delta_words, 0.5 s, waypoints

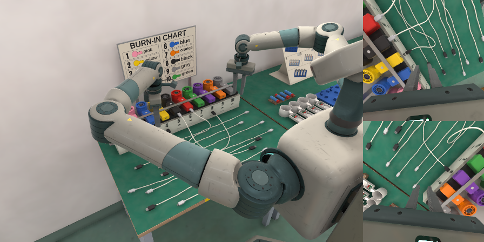R 262 691 1100, 2 100 3, -89 0 46, 26. L -146 692 873, -3 100 0, 14 0 -99, 28. Base. Camera 1657, -3 62 78, 100 5 0

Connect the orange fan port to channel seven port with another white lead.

R right 45 down 6 away 19 tipnear 1 cw 24 tipleft 1 L left 33 down 26 near 28 tipaway 1 ccw 21 tipright 1 open 3 B500500500
